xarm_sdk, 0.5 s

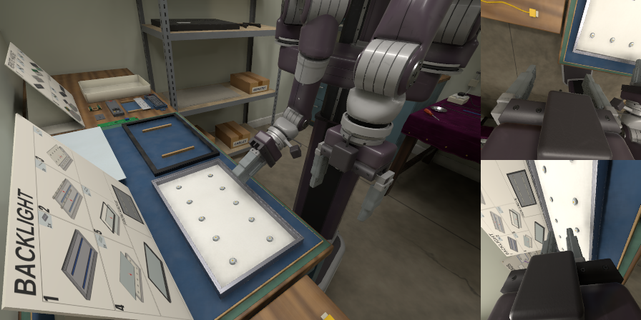R 431 -92 906, 80 -22 -57, -55 15 -83, 24. L 463 160 1012, 0 1 -100, -26 -97 -1, 94. Base. Camera 841 212 1306, -66 -50 -57, -63 78 5
right.set_servo_cartesian([431.3, -92.1, 905.5, -124.4, 0.0, -105.1])
right.set_gripper_position(213)
left.set_servo_cartesian([463.0, 159.7, 1011.5, -179.2, 0.0, -15.1])
left.set_gripper_position(850)
base.move(0.0, 0.0, 0.0)

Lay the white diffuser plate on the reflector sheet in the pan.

right.set_servo_cartesian([456.1, -219.1, 916.9, -122.5, 0.1, -105.3])
left.set_servo_cartesian([464.4, 158.1, 1011.2, -179.1, 0.0, -15.1])
